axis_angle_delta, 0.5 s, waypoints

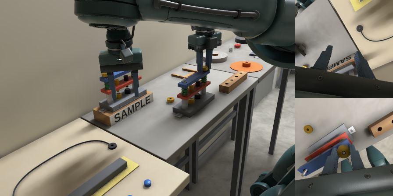R 377 -53 129, 0 0 -100, -35 -94 0, 26. L 430 289 152, 0 0 -100, 71 71 0, 51. Base. Camera -59 717 456, 61 -65 -45, -75 -66 -7

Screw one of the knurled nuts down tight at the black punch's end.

right position: 0.0 0.0 -0.1; rotation: 0.00 0.00 -1.00 56.7; gripper: 0.0
left position: 0.0 0.0 0.0
base: 0.0 0.0 0.0
